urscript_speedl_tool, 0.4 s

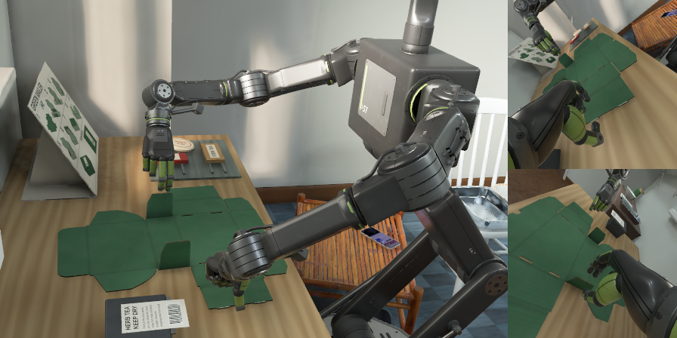R -182 638 1254, -5 100 -2, 23 -1 -97, 33, tips 15 23 125, 24 71 125, 6 71 126, -10 40 64, -22 40 58. L 9 706 907, -3 99 12, 30 12 -94, 29, tips 16 -16 107, 16 -77 108, 6 -44 74, -10 -40 66, -22 -39 60. Base. Camera 739, 3 42 91, 100 -7 0

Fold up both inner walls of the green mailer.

speedl(in_tool([0.142, -0.159, -0.010, -0.18, 0.12, 0.11]), a=5) # right
rq_move(168) # right
set_thumb([0.000, 0.000, 0.000]) # right
set_index([0.000, 0.000, 0.000]) # right
set_middle([0.000, 0.000, 0.000]) # right
set_ring([0.000, 0.000, 0.003]) # right
set_little([0.001, -0.003, 0.003]) # right
speedl(in_tool([0.001, -0.001, -0.001, 0.00, 0.00, 0.00]), a=5) # left
rq_move(178) # left
set_thumb([0.000, 0.000, 0.000]) # left
set_index([0.000, 0.000, 0.000]) # left
set_middle([0.000, 0.000, 0.000]) # left
set_ring([0.000, 0.000, 0.000]) # left
set_little([0.000, 0.000, 0.000]) # left
set_base([0.000, 0.000, 0.000])
